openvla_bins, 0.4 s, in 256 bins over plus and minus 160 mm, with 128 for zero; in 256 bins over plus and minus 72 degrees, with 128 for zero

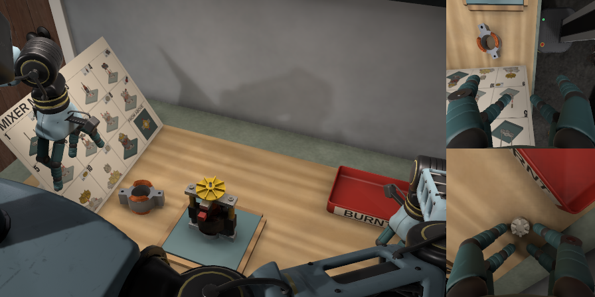R 368 218 894, 1 77 64, 93 -24 28, 39, tips 19 -28 131, 19 27 131, -19 17 128, -19 -16 129. L -304 26 870, 2 77 63, -39 59 -71, 112, tips 19 64 132, 19 -71 129, -19 -24 131, -19 24 131. Base. Camera 780, -1 -77 -64

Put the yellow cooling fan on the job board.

99 87 92 128 128 128 128 128 127 128 128 130 128 128 134 129 128 122 129 128 128 128 128 128 128 255 128 128 128 128 128 128 128 128 128 128 128 128 128 128 128
